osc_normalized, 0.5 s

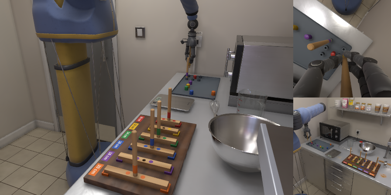R 686 294 133, 1 -1 -100, -42 91 -2, 0, tips 0 -9 176, 15 12 177, -15 8 176. Base. Camera 808 -1372 498, -25 89 -38, 96 27 0

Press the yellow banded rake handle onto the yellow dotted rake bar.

[-0.016, -0.323, 0.588, 0.000, 0.000, 0.000, 1.00, 0.000, 0.000, 0.000, 0.000, 0.000, 0.000, 0.000, 0.000, 0.000, 0.000, 0.000, 0.000]
